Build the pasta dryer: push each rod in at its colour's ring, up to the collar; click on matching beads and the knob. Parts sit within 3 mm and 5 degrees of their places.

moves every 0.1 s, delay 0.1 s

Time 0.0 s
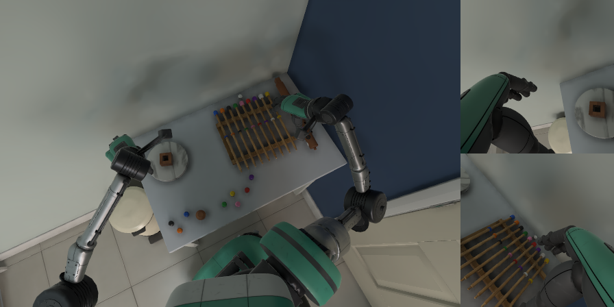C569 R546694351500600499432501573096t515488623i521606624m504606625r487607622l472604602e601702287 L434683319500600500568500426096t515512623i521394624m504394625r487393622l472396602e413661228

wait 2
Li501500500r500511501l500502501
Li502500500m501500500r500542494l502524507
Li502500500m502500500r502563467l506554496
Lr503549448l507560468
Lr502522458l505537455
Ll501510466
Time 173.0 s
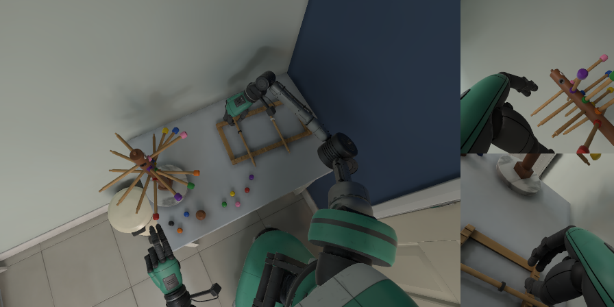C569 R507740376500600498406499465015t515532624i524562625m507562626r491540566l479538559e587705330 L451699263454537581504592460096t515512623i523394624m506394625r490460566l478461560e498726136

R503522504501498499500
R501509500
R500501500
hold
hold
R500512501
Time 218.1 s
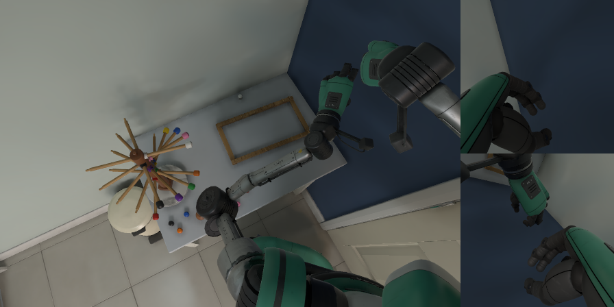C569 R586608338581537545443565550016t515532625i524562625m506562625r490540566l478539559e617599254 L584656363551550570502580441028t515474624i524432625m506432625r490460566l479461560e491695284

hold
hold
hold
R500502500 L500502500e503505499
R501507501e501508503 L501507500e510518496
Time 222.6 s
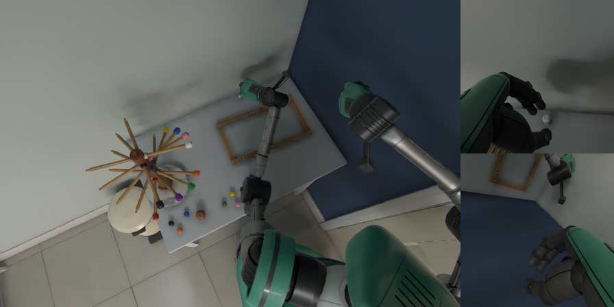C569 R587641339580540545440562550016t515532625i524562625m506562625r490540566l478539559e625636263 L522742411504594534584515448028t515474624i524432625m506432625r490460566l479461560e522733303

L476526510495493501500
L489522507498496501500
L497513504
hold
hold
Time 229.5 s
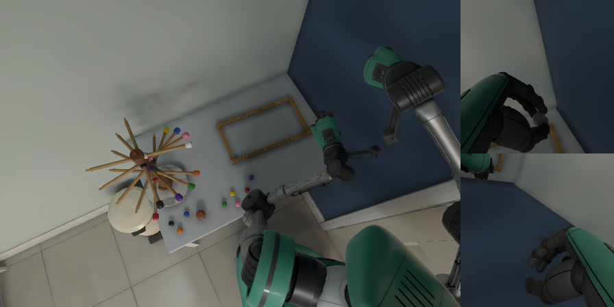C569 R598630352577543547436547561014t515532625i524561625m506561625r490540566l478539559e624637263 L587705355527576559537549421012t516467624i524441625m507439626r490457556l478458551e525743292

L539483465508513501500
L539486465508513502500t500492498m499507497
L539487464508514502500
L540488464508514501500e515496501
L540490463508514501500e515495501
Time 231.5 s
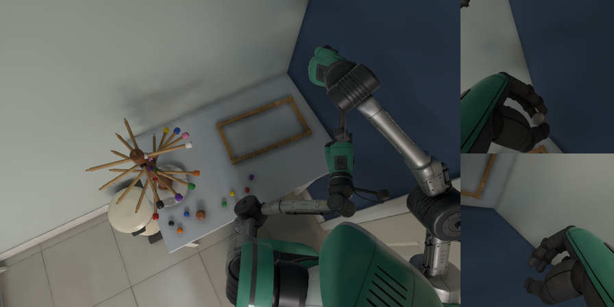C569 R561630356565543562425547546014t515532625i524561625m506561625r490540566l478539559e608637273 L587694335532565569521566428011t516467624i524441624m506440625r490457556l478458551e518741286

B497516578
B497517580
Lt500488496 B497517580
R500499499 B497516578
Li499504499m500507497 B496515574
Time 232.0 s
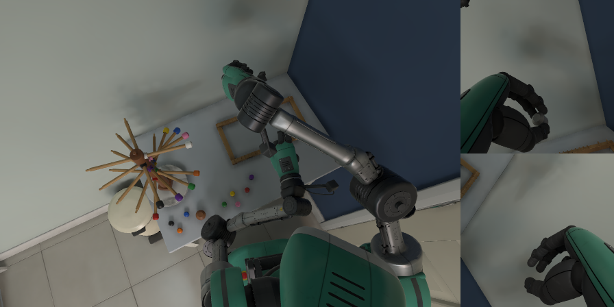C569 R511630348545543578415547523014t515532625i524561625m506561625r490540566l478539559e579637282 L541694335511565576541566437011t516467624i524441624m506440625r490457556l478458551e490741269

Lt500489497 B497514568
B498513561
B498511553
B498509543
Lt500491497i499503499m500506498 B499506532
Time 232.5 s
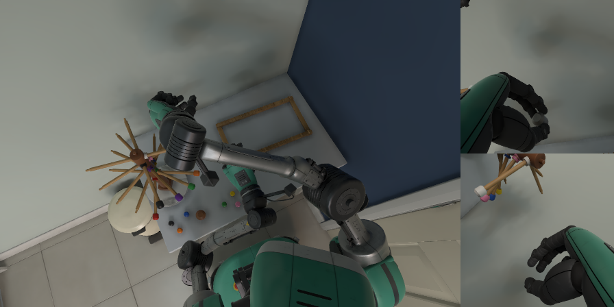C569 R474630332526543586412547503014t515532625i524561625m506561625r490540566l478539559e554637283 L506694326494565576554566448011t516467624i524441625m506439625r490457556l478458551e471741249

Lm500505498 B500504520
Lt500492498
hold
Lt500491497m500506497
hold
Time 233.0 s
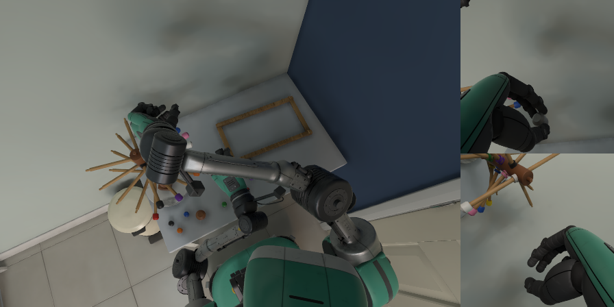C569 R467630327521543588412547498014t515532625i524561625m506561625r490540566l478539559e548637282 L500694323490565576556566451012t516467624i523441625m506439625r490457556l478458551e467741243

Lm500506498
Lt500489497i499504499
Lt501486496i499505498m499508497
hold
Lt501488496
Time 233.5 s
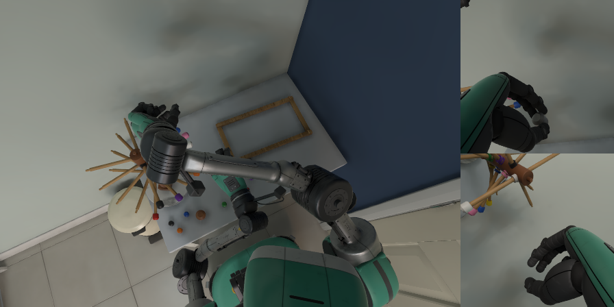C569 R467630327521543588412547498014t515532625i524561625m506561625r490540566l478539559e548637282 L500694323490564576556566451011t516466624i523441625m506439625r490457556l478458551e467741243

Lt500489497
Lm500507497
R505502501499497503500 L496491500501501498500i499504499
R515507504497492508500 L489476499502503493500t500489497
R525511507495488513500 L485465500503504490500t500491497e495487511
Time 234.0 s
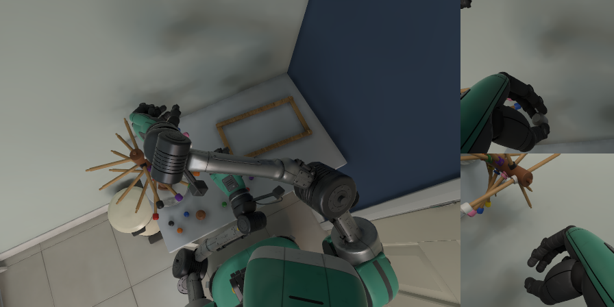C569 R468630327517545588410544495014t515532625i524561625m506561625r490540566l478539559e550636284 L498692323492564576557565451011t516466624i523441625m505439625r490457556l478458551e467741243

R530513508493485515500 L479459501504505488500t500492497i500503499m501505498e479477513
R531515507491484516500 L472456501504506487500e467470511
R528517506489484517500 L465457500504507486500t500492498e461469504
R525518505488484517500 L461459501504507485500t500489497i499504499m500507497e458470496
R524518505487484516500 L458464502504508485500t500487496e463477490
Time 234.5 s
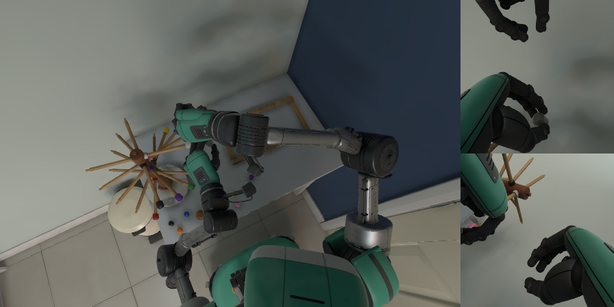C569 R481639330479556580407515465014t515532625i524561625m506561625r490540566l478539559e581646307 L485670324515558580566554448012t516467624i524441625m506439625r490457556l478458551e455729248

R522518505486484516500 L455468502504509485500e477488490
R519518505485485516500 L452473502503509486500t500489497m499507497
R516518505485485515500 L449478503503508486500t500490497
R513519504484486515500 L447483502503508486500t500491497
R511519503483487515500 L445488501502509486500i499503499m500506498
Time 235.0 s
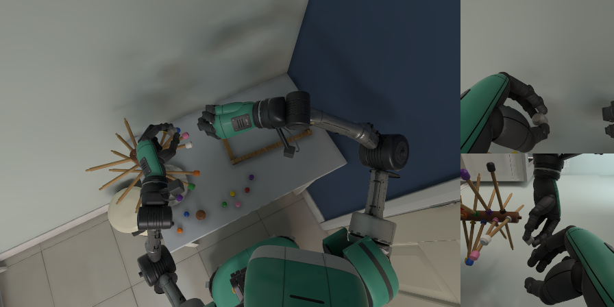C569 R490648331443562554421478442014t515533625i524561625m506561625r490540566l478539559e602667316 L461655326542546578570539440011t515467624i524441625m506439625r490457556l478458551e443722244

R508518502482488515500 L445493500501509486500
R506518501482488514500 L444497499501509486500
R503518501481489514500 L444502497501509486500t500490497i499504498m500507497
R501518500481490514500 L445506495500509485500
R499517499481491515500 L446510492500509485500t500489497
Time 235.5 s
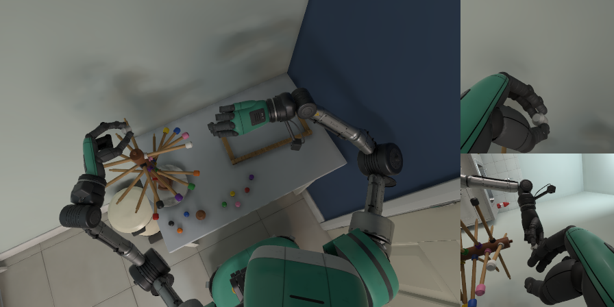C569 R493657331421556524442444440014t515533625i524561625m506561625r490540566l478539559e610688316 L435652325563533570567524429012t515467624i523441625m506439625r490457556l478458551e439720241

R498517498480491515500 L447513490500509485500t501487496i499505498m500508496
R496516497480492514500 L450518487499509484500t501485495i499506498m500509496
R494516497480493514500 L452521484498510483500
R493515496480494515500 L456525479498510483500t501484494i499506498
R492514496480494515500 L460529476498510483500t501484495
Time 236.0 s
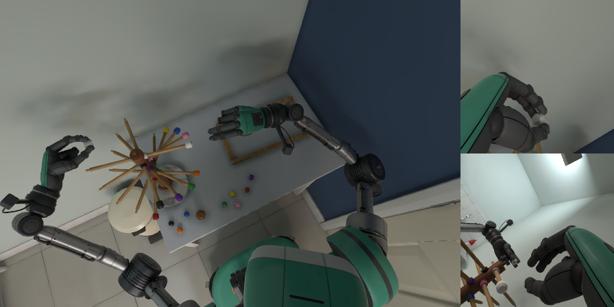C569 R491666329406534492472412462014t515533625i524561625m506561625r490540566l478539559e608709314 L406660318583510555555502417011t516466624i523442624m506440625r490457556l478458551e434715238

R491513495480495515500 L465532472497509483500
R489513495480496516500 L471532470497509483500m499510496
R488513493481496516500 L487525478498507487500
R488512493481497516500 L503515489499504492500t501486495m500509496
R488510494480498516500 L508507497t500487496i499505499m500508497
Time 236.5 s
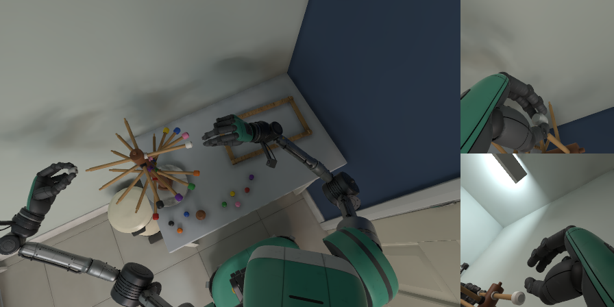C569 R485672326403500477501400495014t515533625i524561625m506561625r490540566l478539559e596732305 L393674305590487542540485410011t516466624i523441624m505440625r490457556l478458551e429714232

R488509494480498516500 L505502500499501499500
R484507492484499514500 Lt500488496
R480506491488499511500 Lt500489497i499504498m500507497
R479503492493499506500 Lt500491497m500506497
R480500493 Lt500492498i500503499
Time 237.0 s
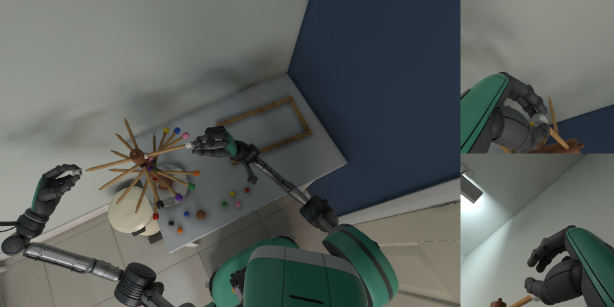C569 R478675323407472478523406523014t515532625i524561625m506561625r490540566l478539559e578748288 L395676305590486541539484409011t516466624i523441625m505439625r490457556l478458551e430717232

R487498496 Lt500491497
R495499498500500500500 Lt500487496i499504499m500507497
R500500499
Lt500488496
hold
hold
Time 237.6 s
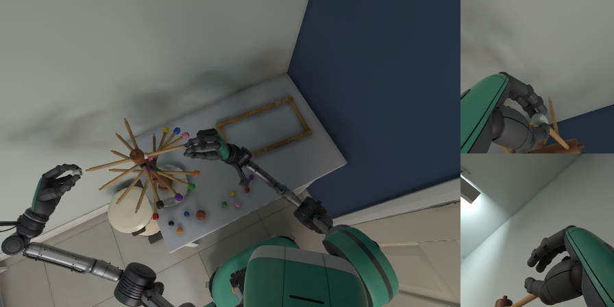C569 R472675321407469479525407526014t515532625i524561625m506561625r490540566l478539559e573748286 L395676305590486541539484409011t516466624i523441625m506439625r490457556l478458551e430717232

hold
L500499499
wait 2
L500500499
hold
R499499499 L502500500
R496499499 L504500501
R493499498 L505500502
R491499497500501500500 L505500502500501500500
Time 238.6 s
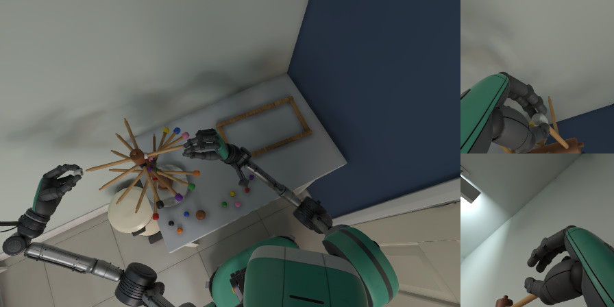C569 R471675321407469479525407525014t515532625i524561625m506561625r490540566l478539559e572748286 L396676305590486541539484409011t516466624i523441625m506439625r490457556l478458551e431718232

R493499498 L506500502
R497499499 L507500502
L509500502
L510500502
L508500502
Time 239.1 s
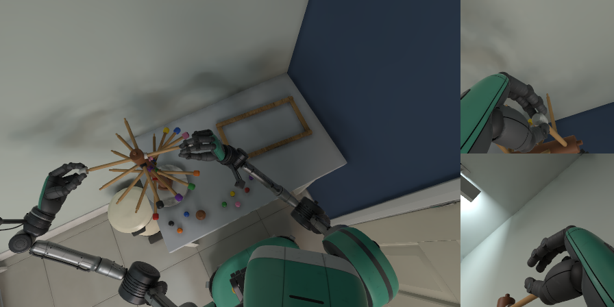C569 R469675320407469479525407525014t515532625i524561625m506561625r490540566l478539559e570747286 L399676306590486540538484409011t516466624i523441625m506439625r490457556l478458551e432720232

hold
hold
Lt499488496i500505498m500508497
hold
Lt499493498i500503499m500504498
Rr500500501 Lt500499500i499500500m500501500
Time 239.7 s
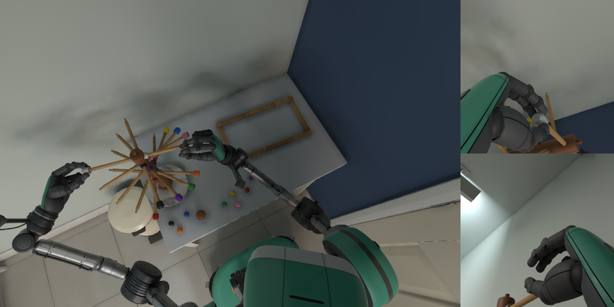C569 R469675320407470480525407525014t515532625i524561625m506561625r490540566l478539559e570748286 L401676306590486540538484409011t515466624i524442624m506439625r490457556l478458551e433721233

Lt500501500i499498500m500499500
Lt500501500i499498500m500499500
Lt500502500i500498500m500498500
Lt500502500i500497501m500497500
Lt500508500i500491501m500492500r500501502l500501501
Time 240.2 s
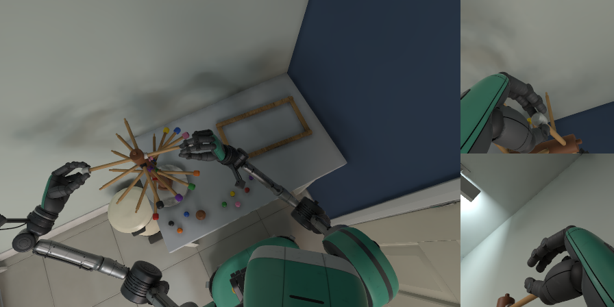C569 R469675320407470480525407525014t515532625i524561625m506561625r490540566l478539559e570748286 L401676306590486540538484409016t515469624i523439625m506437625r490457556l478458551e433721233

Lt500509500i500490500m500492500r500502506l501502505
Lr500501504l500501503
Lm501497500r501503504l501501505
Lr500502504l500500503
Ll500500502
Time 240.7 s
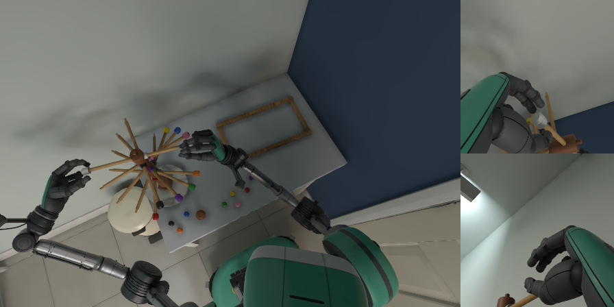C569 R469675320407469479525407525014t515532625i524561625m506561625r490540566l478539559e570748286 L401676306590486540538484409034t515478624i523428625m506428625r490459561l478460555e434721233

R500499500501500499500 L502497501500498502500r500500502l500500502
R501497500501500497500r500500499 L505492506499495507500r500500502
R501496500501500497500 L508489509497492510500r500499502
R501497500 L509487510497491511500l501501501
R500499500 L509490509497492509500
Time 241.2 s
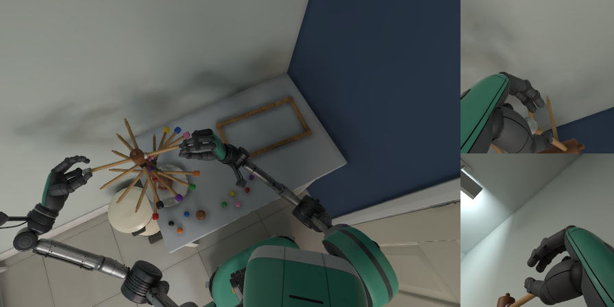C569 R469674320406472479522406524014t515532625i524561625m506561625r490540566l478539559e571747288 L402674309588494546545485412035t515478624i523428625m507428625r490460565l478460559e434722233

R497499499 L508495506
R494499498 L508499503
R492500497r500500501 L509500503
R490501496500499499500 L512501504
R488501496r500500503e490499497 L514502505
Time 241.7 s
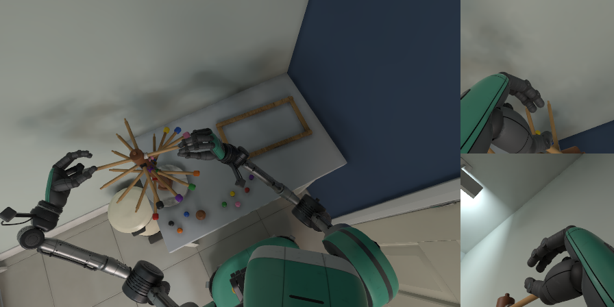C569 R468673320406473480522405524014t515532625i524561625m506561625r490541563l478539559e571746288 L406671311585503553553487416036t515478624i523428625m507428625r490459563l479461559e434722233

R487501495r500499506e488499496 L514502506r500501505
Lr500502506
R490502494r500498508 L511501506r500502507
R494502495 L508500505r500502508
R497501495r500498509 L505500504r500502508
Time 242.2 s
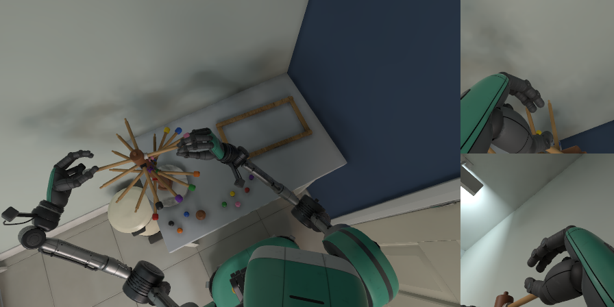C569 R467673321405474481521405523014t515532625i524561625m506561625r490542561l478539559e570746288 L406672311585504553553488416036t515478624i523428625m507428625r490459561l479461559e434723233

R497500496 L502500502r500501508
R498500497 L501500501r500500508
Rr500500506 L501499501
R498499498 L502499501
R499499498 L502499501
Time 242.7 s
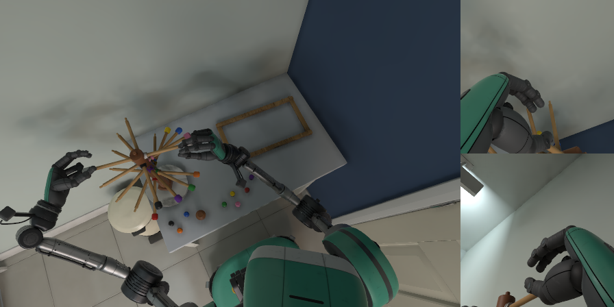C569 R468674320406474480521405524014t515532625i524561625m506561625r490540567l478539559e571747288 L405672311585503553552487416036t515478624i523428625m507428625r490460567l479461559e434722233

L502500501
R499500499 L502500501
R501500499r501499502 L499500500r500500502
R505500501 L493500498
R512499503 L484499495r500501501
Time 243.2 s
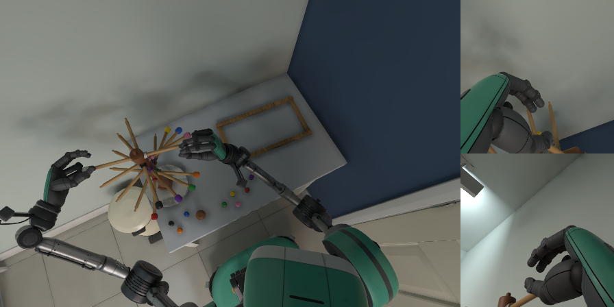C569 R469674320406474479521405524014t515532625i524561625m506561625r490540570l478539559e572747288 L404672312585503553552487416036t515478624i523428625m507428625r490460569l479461559e434721233

R521499506r500501497 L474499492r500500499
R521500505r499501496 L474500492r500500498
R512500503 L485500495r500500498
R503499501 Lr500500498
Lr500500498
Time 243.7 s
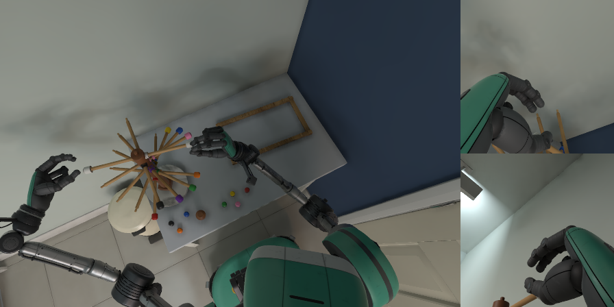C569 R477674322406474479521405524014t515532625i524561625m506561625r490540567l479539559e578748288 L394671309585502552552487416036t515478624i523428625m507428625r490460569l479461559e429715231

hold
hold
Lr500499499
hold
hold
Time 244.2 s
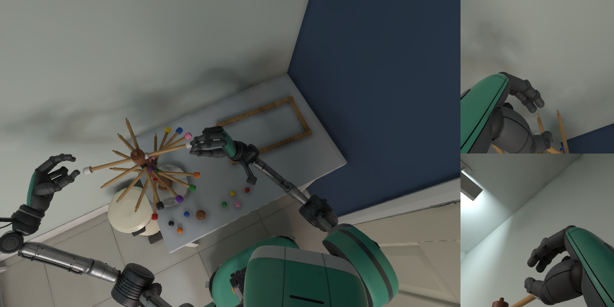C569 R476674322406473479521405524014t515532625i524561625m506561625r490540567l478539559e578748288 L394671309585502553552487416036t515478624i523428625m507428625r490460567l479461559e429715231

hold
hold
hold
hold
hold
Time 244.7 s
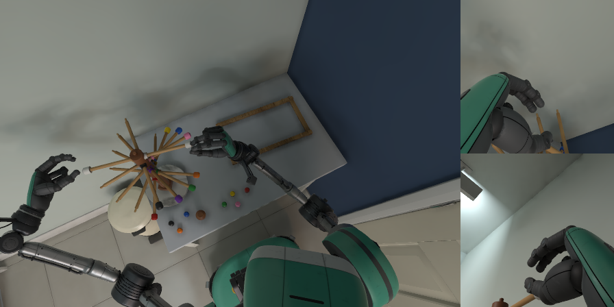C569 R476674322406473479521405524014t515532625i524561625m506561625r490540567l478539559e578748288 L394672309585502553552487416036t515478624i523428625m507428625r490460566l479461559e429715231

hold
hold
hold
hold
hold
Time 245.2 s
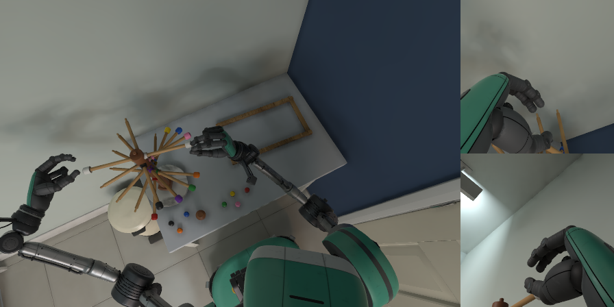C569 R476674322406473479521405524014t515532625i524561625m506561625r490540567l478539559e578748288 L394672309585502553552487416036t515478624i523428625m507428625r490460566l479461559e429715231

hold
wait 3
L517485497502502507500t500499500m500502500
L534470494504504513500t500496500i501503500m500504500
L543465492505505516500
L545469492505506517500t500500501i500499500m500501500
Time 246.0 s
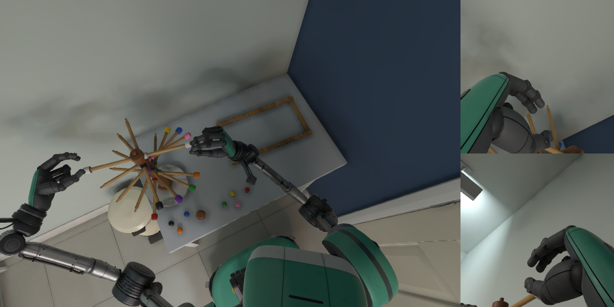C569 R476674322406473479521405524014t515532625i524561625m506561625r490540567l478539559e578748288 L403664307586511550551496414031t515476624i524430625m507430625r490460566l479461559e430715232

L547474492504507518500t500492499i499503500m500504499r500500499l500500499
L549478492504507518500t500499500i500501500m500501500r500500499l500500501e505498509
L551485491503507519500t500494499i500503500m500503500l500500499
L553492491502508519500t500503501i500500501m500498501r500500501l500500501
L552500491502508519500
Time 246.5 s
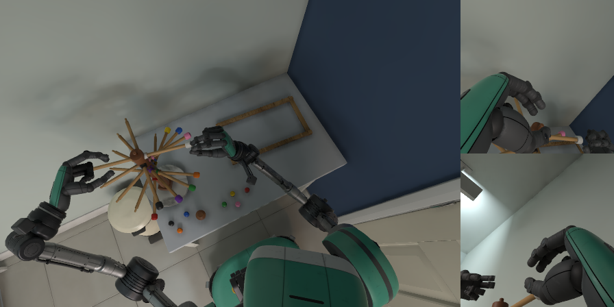C569 R476674322406473479521405524014t515532625i524561625m506561625r490540567l478539559e578747288 L429654302583536542538518409023t515471624i524432625m507434625r490460565l479461559e432715236

L551506492501509519500m500498500e500505497
L550513493500509519500t500502500e497506491
L549519493500509519500e499507493
L546524494500509518500e502510494
L544529495499509517500e497509488
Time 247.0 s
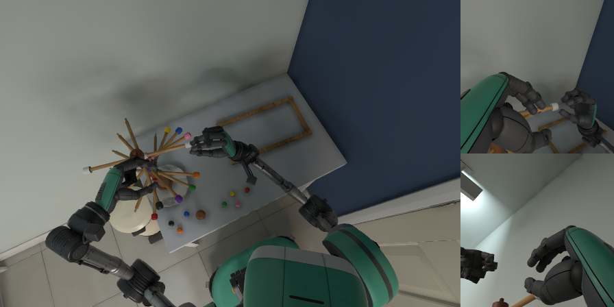C569 R476674322406473478521405524014t515532625i524561625m506561625r490540567l478539559e578747288 L455661297571563531515529405028t515475625i523432626m507431625r490460567l478461560e432718234

L541533496498509516500e497509486
L539536496498509515500
L536537497498509514500
L535539498498509514500
L533541500498509514500
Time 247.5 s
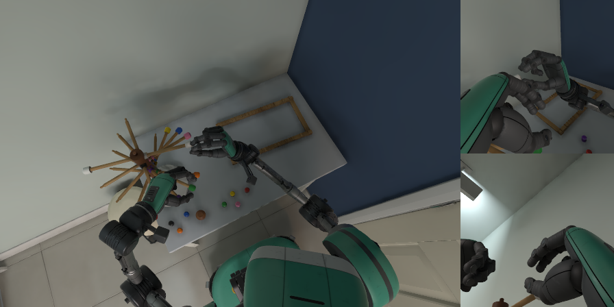C569 R476674322406473479521405524014t515532625i524561625m506561625r490540567l478539559e578747288 L475680295554582519491527404029t515475625i523432626m507431625r490460567l478461560e433724229

L531543500498510514500
L529544500498510513500
L528544500499509513500
L527545501499509512500
L525547501498509512500
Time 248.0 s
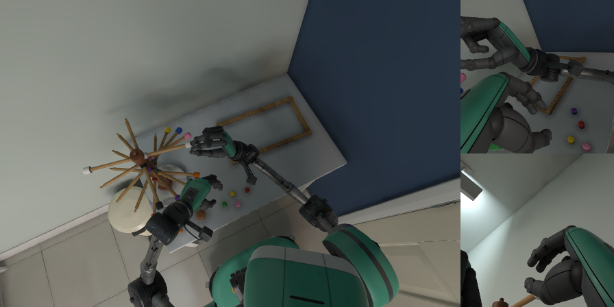C569 R476674322406473479521405524014t515532625i524561625m506561625r490540567l478539559e578747288 L491704295534594509469520407029t515475625i523432626m507431625r490460567l478461560e436730226

L523547502498509512500
L522548503499510512500
L521548504499510511500
L520549504499510511500
L519549504499510511500
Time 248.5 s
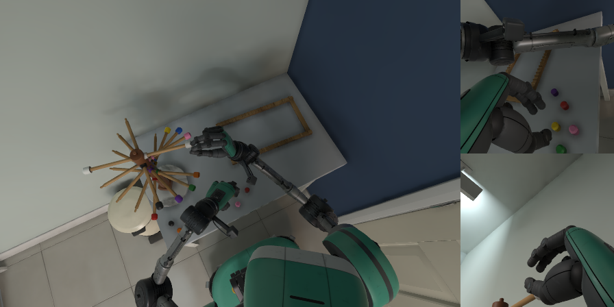C569 R476674322406473479521405524014t515532625i524561625m506561625r490540567l478539559e578747288 L502730296514599502450508414029t515475625i523432626m507431625r490460567l478461560e439735223

L517548504499509510500
L511539502500506507500
L505528501
L501515500500501501500
hold
